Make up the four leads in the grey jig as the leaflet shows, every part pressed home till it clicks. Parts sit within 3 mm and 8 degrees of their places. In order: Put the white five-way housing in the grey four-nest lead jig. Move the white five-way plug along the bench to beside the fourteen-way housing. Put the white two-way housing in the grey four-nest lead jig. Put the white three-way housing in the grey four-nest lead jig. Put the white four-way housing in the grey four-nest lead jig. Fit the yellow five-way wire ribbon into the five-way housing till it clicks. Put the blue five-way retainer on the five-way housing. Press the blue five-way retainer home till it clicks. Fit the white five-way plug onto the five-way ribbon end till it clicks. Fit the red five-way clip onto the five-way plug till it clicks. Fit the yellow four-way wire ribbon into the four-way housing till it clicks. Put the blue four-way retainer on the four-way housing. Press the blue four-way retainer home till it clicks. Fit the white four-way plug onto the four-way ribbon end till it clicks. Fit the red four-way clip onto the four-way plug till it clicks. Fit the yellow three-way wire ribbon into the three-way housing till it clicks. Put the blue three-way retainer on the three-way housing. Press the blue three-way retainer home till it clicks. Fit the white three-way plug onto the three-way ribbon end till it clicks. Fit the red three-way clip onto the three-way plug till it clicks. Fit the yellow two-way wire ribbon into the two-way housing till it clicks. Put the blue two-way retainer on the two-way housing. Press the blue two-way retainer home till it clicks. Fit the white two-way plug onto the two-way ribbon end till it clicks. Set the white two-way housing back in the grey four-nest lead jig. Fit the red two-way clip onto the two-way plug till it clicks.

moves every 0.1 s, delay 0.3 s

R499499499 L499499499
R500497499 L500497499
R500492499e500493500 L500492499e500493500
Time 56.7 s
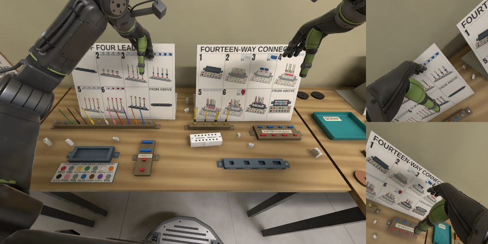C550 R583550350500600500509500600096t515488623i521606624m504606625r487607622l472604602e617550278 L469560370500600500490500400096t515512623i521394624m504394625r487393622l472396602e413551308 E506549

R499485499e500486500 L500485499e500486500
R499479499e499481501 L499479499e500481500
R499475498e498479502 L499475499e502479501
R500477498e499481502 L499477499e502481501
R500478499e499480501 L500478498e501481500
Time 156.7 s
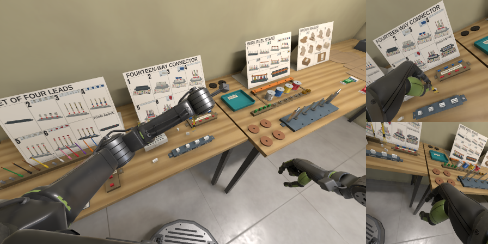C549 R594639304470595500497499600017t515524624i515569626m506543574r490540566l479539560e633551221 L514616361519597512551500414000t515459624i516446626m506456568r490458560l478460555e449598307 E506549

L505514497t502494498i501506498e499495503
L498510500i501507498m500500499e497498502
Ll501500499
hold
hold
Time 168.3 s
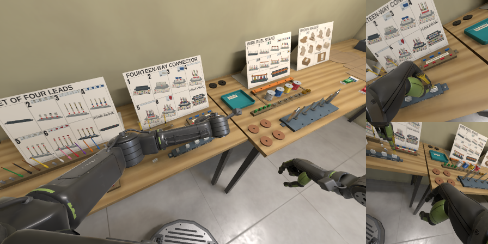C549 R594639304470595500497499600017t515524624i515569626m506543574r490540566l479539560e633551221 L526639358519597512552501415000t515460624i517446625m506456571r491459562l479461556e457596307 E506549

L499501499i506529484m500500497r500499497l500500498
L499502499m500500497l500499498e501497501
L500503499
L499505499m500499498r500499499l500499499
L499507498
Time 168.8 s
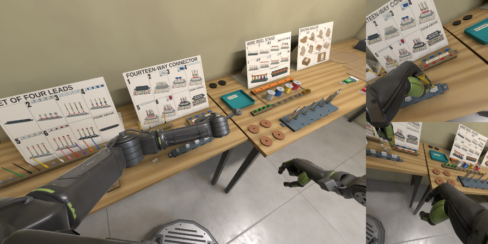C549 R594639304470595500497499600017t515524624i515569626m506543574r490540566l479539560e633551221 L526639358519597512552501415000t515459624i516447625m507456566r490459558l479460553e457596307 E506549

L499509498
Lr499499499
hold
hold
L498505499t504478490i505523489
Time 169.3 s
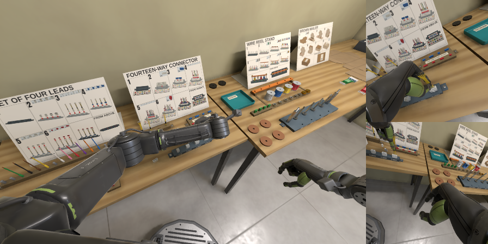C549 R594639304470595500497499600017t515524624i515569626m506543574r490540566l479539560e633551222 L527640359519597513552502415000t515458624i517447625m507455563r490458557l478459551e457596308 E506549

L498502499t503483493i503518492
L499500500t503487495i503515494
L499499500t503489496i502513495
Lt501491497i499511496
Lt501492497i500510496
Lt501493498i501509497
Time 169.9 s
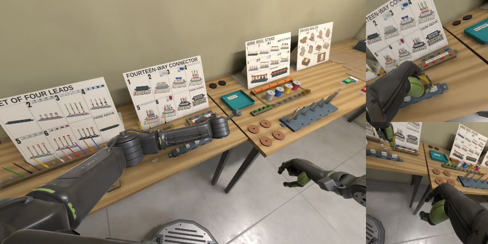C549 R594639304470595500497499600017t515524624i515569626m506543574r490540566l479539560e633551222 L527640359519597513552501415000t516459624i518446626m507455563r489457556l478459551e457596308 E506549

Lt502493498i501508497
Lt502495498i501505498
Lt500498499i500502499
Lt500501500i500499500
Lt500503500i500497500
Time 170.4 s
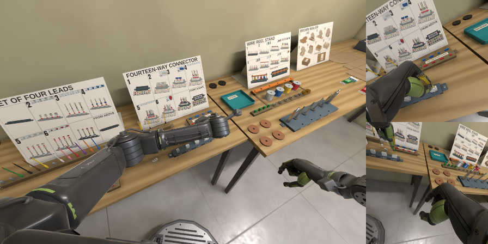C549 R594639304470595500497499600017t515524624i515569626m506543574r490540566l479539560e633551221 L527640358519597513552501415000t515460624i516446626m507455563r489457556l478459551e457596308 E506549

Lt500505500i499495500
Lt500508500i499492500m500501505r500501502l500501502
Lt500505500i499494500m500501504r500502506l501502505
L499498499m500501507r500501504l500501504
Lm500500504r500500503
Lm500499504r500500502l500500502
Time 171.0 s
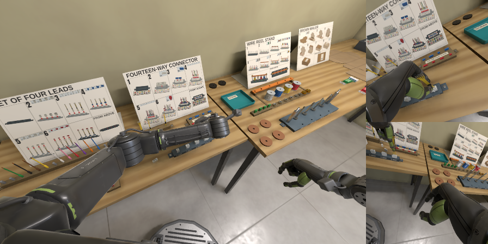C549 R594639304470595500497499600017t515524624i515569626m506543574r490540566l479539560e633551221 L527640358519597512552501415003t515466624i516441625m507456564r490458557l478459552e457596307 E506549

Lm500500502
Lm500500502r500500502
Lm499500502r500500502l501500502
R498499501500501500500 L497498499r500500502
R496498512501504501500 L489495495500501500500m500500502r500500502
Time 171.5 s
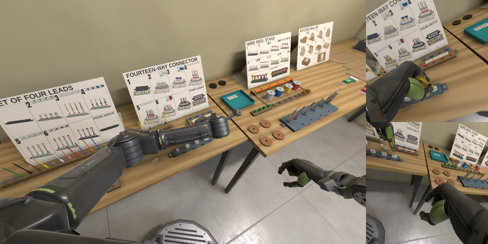C549 R594639304470595500497499600017t515524624i515569626m506543574r490540566l479539560e633551221 L527640358519597512552501415007t515469624i515437625m507456572r490459563l478460557e457596308 E506549

R492498524501507501500 L481492490500501499500l500500501
R485498535500510501500 L480493487503501493500r500501501
R478498542500512502500 L482496485506500488500
R473498544500514502500 L487500481508499486500
R471497543501514502500 L493502477509499485500e472516486
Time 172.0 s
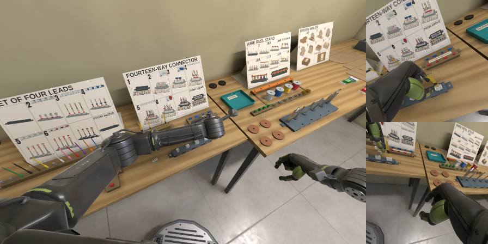C549 R590639314469595503507499600017t515524624i515569626m506543574r490540566l479539560e633556228 L521637355523596514551501414007t515469624i515437625m507456574r490459566l478461559e448598307 E506549

R470497542501514502500 L496504475509499485500e475516484
R469498541501514502500 L496505475509499485500e477517481
R468498540502514502500e482526544 L496506476509500484500e478517479
R467498539502514502500 L496506476509500484500e479516478
R466498539502514502500 L496506476509499485500e482515477
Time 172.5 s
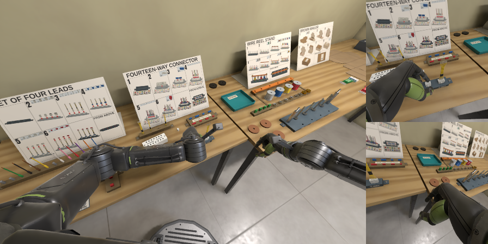C549 R575638338466593512532500595017t515524624i515569626m506543574r490540566l479539560e629572249 L518638344547583530552501415007t515469624i515437625m507456574r490460566l478461559e433607299 E506549

R465498538502514503500 L496505476509499485500e483514476
R464498537502514503500 L496506476510499485500e484513476
R464498536502514503500 L496506476510499485500
R463498536503514503500 L495505478509500485500e487513471
R463498536504514502500 L496503480508500487500e489514468
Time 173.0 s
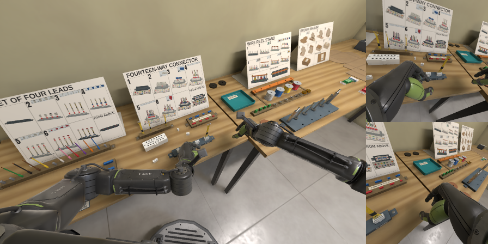C549 R559638358465591523553500585017t515524624i515569626m506543574r490540566l479539560e618583268 L517641333566563542553501415007t515469624i515437625m507456574r490460566l478461559e425614288 E506549

R462499534504515502500 L496503485506499490500e493511473
R461499533504515503500 L497502489504500493500e496507481
R460500533504514503500 Le498504490
R460502531505514503500 L499499498501500499500
R462507527505514503500
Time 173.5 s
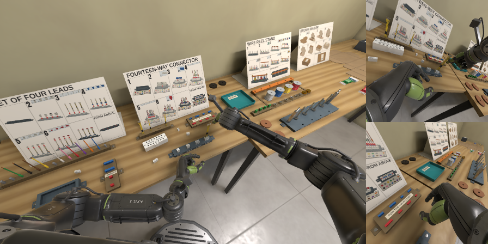C550 R538639375468587536575500566017t515524624i515569626m506543574r490540566l479539560e593593285 L515644321577540549554501416007t515469624i515437625m507456574r490460566l478461559e417622271 E506549

R468511521505512502500
R481514511504508501500
R494515503
R502510499
R502503499
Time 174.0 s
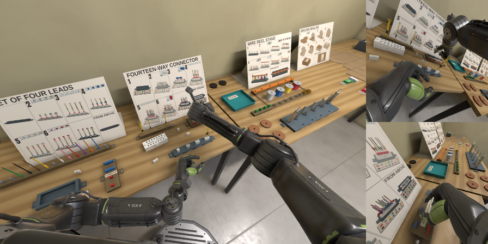C550 R519642391474583550588500547017t515524624i515569626m506543574r490540566l479539560e561594296 L515644320578537550553501415007t515469624i515437625m507456574r490460566l478461559e417623268 E506549

hold
hold
hold
hold
R501499498 L501499499
R502499498 L502499499
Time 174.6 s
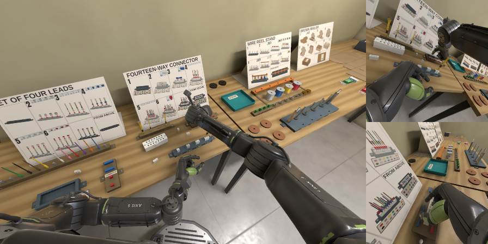C550 R518646391474582551589500545017t515524624i515569626m506543574r490540566l479539560e556595295 L515644320578537550553501415007t515469624i515437625m507456574r490460566l478461559e417623268 E506549

hold
hold
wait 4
R500503501
R499508503501501501500
R498510502e492496501
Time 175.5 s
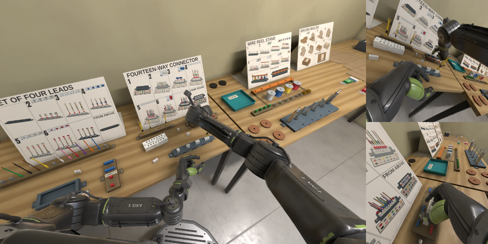C550 R519646391474582551589500545017t515524624i515569626m506543574r490540566l479539560e556595295 L515644320578537550553501415007t515469624i515437625m507456574r490460566l478461559e417623268 E506549

R500509500e495496502
R501504499
hold
Rt499500500
hold
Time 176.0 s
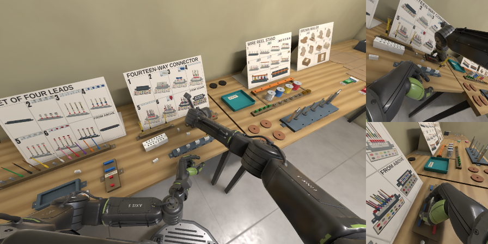C550 R519651392474582552590500545017t516524624i515569626m506543574r490540566l479539560e553595296 L515644320578537550553501415007t515469624i515437625m507456574r490460566l478461559e417623268 E506549

Rt499505500i500495500
hold
Ri500494500
Rt499504500i500494500
Rt499502499i500496499
Rt500506499i501494498m500500498r500500497l500500498
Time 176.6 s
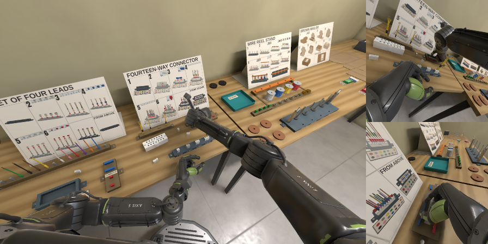C550 R518651392474582552589500545012t516527624i516565626m506543574r490540566l479539560e553595296 L515644320578537550553501415007t515469624i515437625m507456574r490460566l478461559e417623268 E506549

Rt500506498m500500497
Rt500507499i501494499m500500497r500500497l500500497
Rm500500497r500500497
Rt499505499i500495499m500500497r500500497l500500498
Rr500501498l500501498
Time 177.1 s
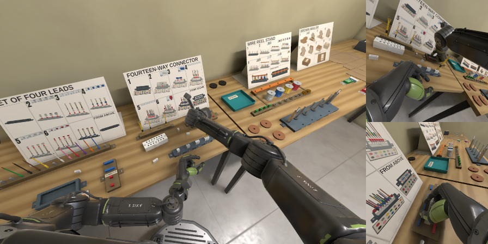C550 R518651392474582552589500545010t516528624i516563626m506543572r490540564l479539558e553595296 L515644320578537550553501415007t515469624i515437625m507456574r490460566l478461559e417623269 E506549

R501498500t499506498i500494498m500501498r500501498
R500493500i501493498l501501498
R500484499t500506499i501495499
R501471495
R503462491500500501500
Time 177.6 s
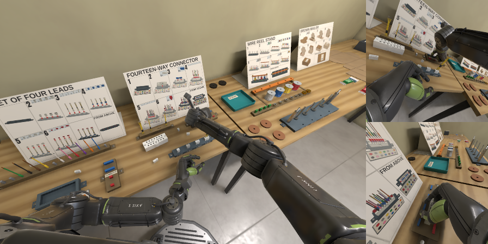C550 R519650392474582552589500545010t515528624i515563626m506544568r490541560l478540555e553595296 L515644320578537550553501415007t515469624i515437625m507456574r490460566l478461559e417623269 E506549

R506456484l500499501e530490502
R509454475499499501500t501506499r500500501
R511457467
R513462462499500501500
R515470457i500494498e533498490
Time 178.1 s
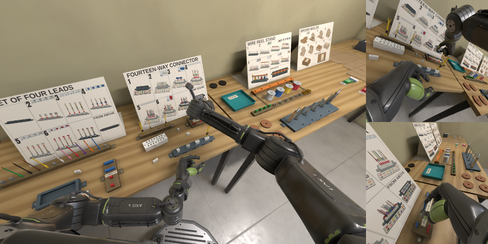C550 R520633387473581552589501545010t515528625i516563626m506544568r490541560l479540554e563592297 L515644320578537550553501415007t515469624i515437625m507456574r490460566l478461559e417623268 E506549

R515477453t501507498i500493498r500501499l500501499e533499488
R516487450499500501500t502507498m500500499e531504484
R516497449e529508480
R514512452e524513477
R510527458499500500500e519517476
